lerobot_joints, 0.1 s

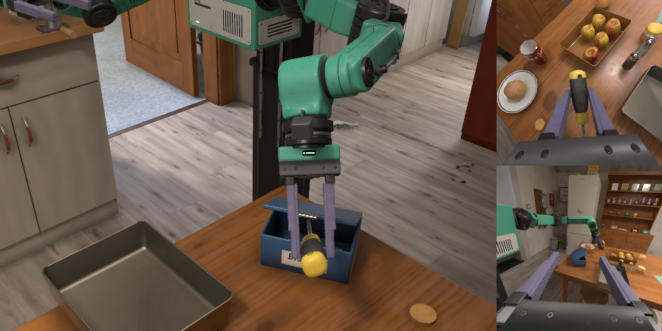R joints 59 28 -23 79 130 -93 125, 481 -27 370, -30 95 -10, 95 30 0, 80. L joints 59 82 -51 62 -117 63 24, 494 632 189, 38 47 -80, 69 -72 -9, 33. Torso joints 721. Camera 933 982 663, -58 -63 -53, -74 68 0
{"right_j1.pos": 58.9, "right_j2.pos": 28.4, "right_j3.pos": -23.5, "right_j4.pos": 79.0, "right_j5.pos": 129.6, "right_j6.pos": -92.7, "right_j7.pos": 125.5, "right_grip.pos": 100, "left_j1.pos": 58.8, "left_j2.pos": 81.9, "left_j3.pos": -50.8, "left_j4.pos": 61.9, "left_j5.pos": -116.6, "left_j6.pos": 62.8, "left_j7.pos": 24.0, "left_grip.pos": 42, "t1.pos": 721.3}

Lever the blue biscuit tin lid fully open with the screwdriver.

{"right_j1.pos": 58.8, "right_j2.pos": 28.5, "right_j3.pos": -23.4, "right_j4.pos": 79.1, "right_j5.pos": 129.6, "right_j6.pos": -92.7, "right_j7.pos": 125.5, "right_grip.pos": 100, "left_j1.pos": 59.7, "left_j2.pos": 87.1, "left_j3.pos": -49.6, "left_j4.pos": 69.0, "left_j5.pos": -114.9, "left_j6.pos": 67.3, "left_j7.pos": 25.6, "left_grip.pos": 29, "t1.pos": 721.4}
